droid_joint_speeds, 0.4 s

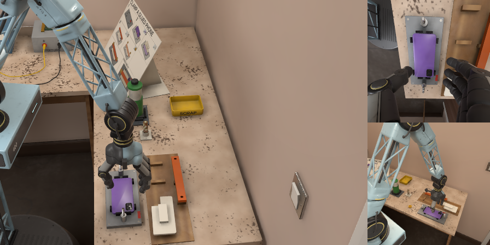R joints 10 24 0 131 0 25 -21, 531 -85 947, 1 0 -100, 98 19 1, 78, tips 0 -52 176, 30 51 178, 0 50 178, -30 50 178. Torso joints 543. Camera 750 -1173 2114, -3 77 -64, 100 7 4

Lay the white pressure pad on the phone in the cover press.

[0.10, 0.23, -0.01, -0.48, 0.01, 0.25, -0.07, 0.49, 0.000, 0.000, 0.000, 0.000, -0.005, 0.000, 0.000, 0.000, 0.000, 0.000, 0.000, 0.000, 0.000]
